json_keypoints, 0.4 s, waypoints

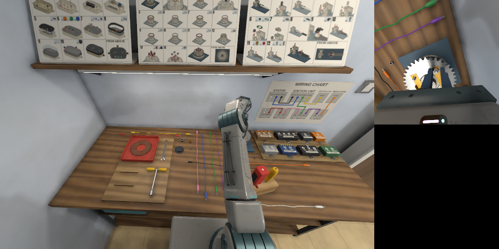R 724 -164 99, -1 -1 -100, 95 -30 0, 18. Base. Head 2 41. Camera 8 153 761, 75 3 -66, 4 -100 0
{"arm": {"points": [724.9, -163.4, 219.1, 706.0, -158.7, 99.1, 742.4, -170.0, 99.0]}, "base": [0.0, 0.0, 0.000], "head": [0.040, 0.719]}

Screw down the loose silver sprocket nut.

{"arm": {"points": [724.4, -163.6, 219.0, 707.5, -173.6, 99.1, 740.0, -153.8, 98.9]}}
